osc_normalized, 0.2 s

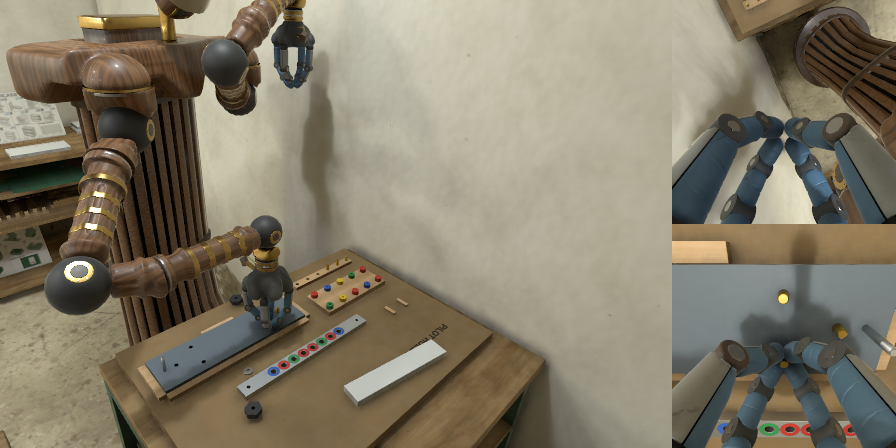R 466 -220 65, 0 0 -100, 93 38 0, 6, tips 0 -12 179, 13 0 179, 0 14 179, -13 0 179. L 289 252 622, 0 0 -100, 0 -100 0, 10, tips 0 15 179, 14 0 178, 0 -15 179, -14 1 178. Base. Camera 978 -1024 867, -33 82 -46, 92 40 4

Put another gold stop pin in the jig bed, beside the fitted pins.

[0.001, 0.001, 0.051, 0.000, 0.000, 0.000, 0.91, 0.000, -0.012, -0.002, 0.013, 0.000, -0.003, 0.000, 0.013, -0.003, -0.013, 0.000, -0.003, 0.000, 0.000, 0.000, 0.000, 0.000, 0.000, 0.90, 0.000, 0.000, 0.000, 0.000, 0.000, 0.000, 0.000, 0.000, 0.000, 0.000, 0.000, 0.000, 0.000, 0.000, 0.000]
